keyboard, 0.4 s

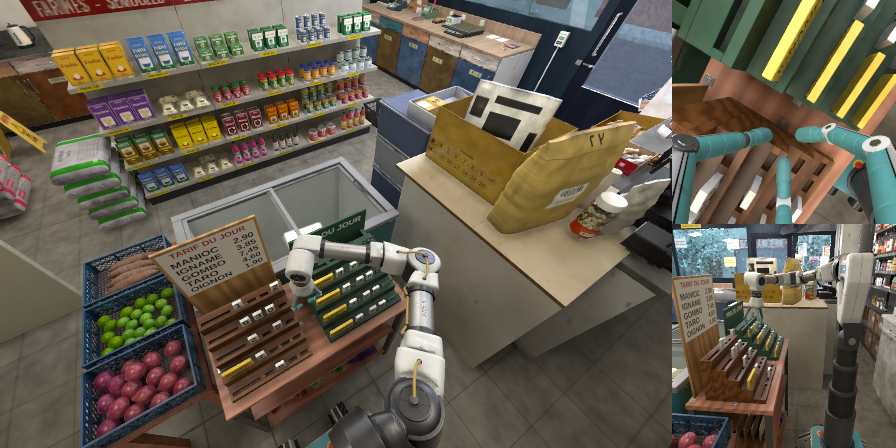R -125 978 456, -6 99 10, 51 11 -85, 28, tips 0 -20 199, 18 10 200, -18 10 199. Base. Camera 1186, 0 76 65, 100 0 0

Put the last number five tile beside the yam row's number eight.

> a67 f23 s46 i1
